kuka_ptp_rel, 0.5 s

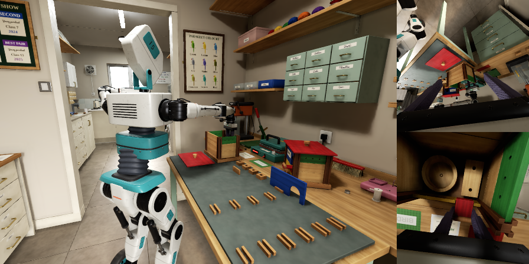R joints 86 23 -91 30 -90 86 -130, 642 -323 870, 0 0 -100, 68 74 0, 47. L joints 126 60 -118 104 140 -54 -47, 478 137 1095, 17 -71 -68, 97 23 0, 128. Torso joints 346. Base. Camera -678 -726 1240, 87 45 -20, 46 -89 0

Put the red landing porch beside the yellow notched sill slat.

R: PTP_REL {A1 -0.76, A2 -0.37, A3 0.20, A4 -1.02, A5 0.24, A6 -0.67, A7 -0.64}
R: GRIP(37.2)
